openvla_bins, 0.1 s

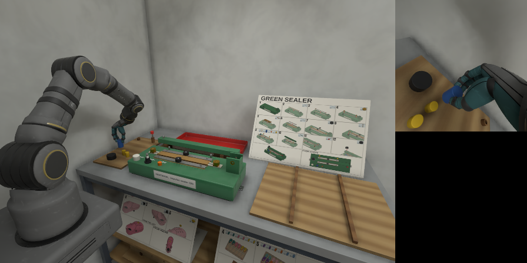R -374 41 962, -1 93 37, -89 -18 41, 18, tips 12 24 105, 20 55 106, 5 54 105. Base. Camera 437, -3 -94 -34

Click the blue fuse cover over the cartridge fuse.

140 127 114 128 128 128 10 128 130 127 128 127 128 128 128 128 128 128 128
